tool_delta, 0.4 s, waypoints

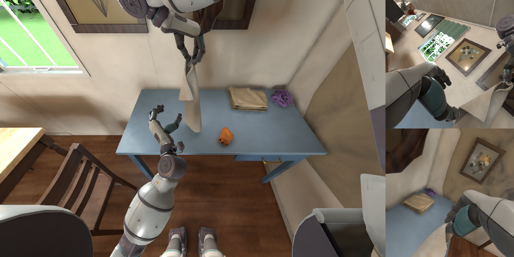R -3 241 558, 16 98 15, 99 -17 4, 0, tips 18 46 154, 29 65 155, 6 67 154. L -107 426 425, 31 7 95, 92 24 -31, 68, tips 21 -13 153, 29 -102 155, 5 -102 154. Base. Head 0 52. Camera 1544, 0 79 62, 100 0 0

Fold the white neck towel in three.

R505501502497496519500t506520493i500487495m500494498 L508535496509509489501t500500500i500500500m500499500 B500500500 E501500
